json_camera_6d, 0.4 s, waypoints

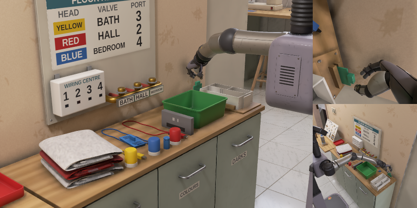R 188 -127 1989, 36 59 73, -78 -24 58, 26, tips 12 20 105, 20 58 105, 5 58 105, -8 34 55. Base. Camera 619, -1 -95 -32
{"arm": {"position": [0.188, -0.127, 1.989], "rotation": [-0.519, 0.770, -0.371, -0.777, -0.245, 0.579], "gripper": 0.026, "thumb": [0.012, 0.020, 0.105], "index": [0.020, 0.058, 0.105], "middle": [0.005, 0.058, 0.105], "ring": [-0.008, 0.034, 0.055]}, "base": [0.000, 0.000, 0.000]}

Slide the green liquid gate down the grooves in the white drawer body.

{"arm": {"position": [0.187, -0.099, 1.998], "rotation": [-0.519, 0.770, -0.371, -0.777, -0.245, 0.580], "gripper": 0.026, "thumb": [0.012, 0.021, 0.104], "index": [0.020, 0.059, 0.106], "middle": [0.005, 0.058, 0.105], "ring": [-0.008, 0.034, 0.055]}, "base": [0.000, 0.000, 0.000]}
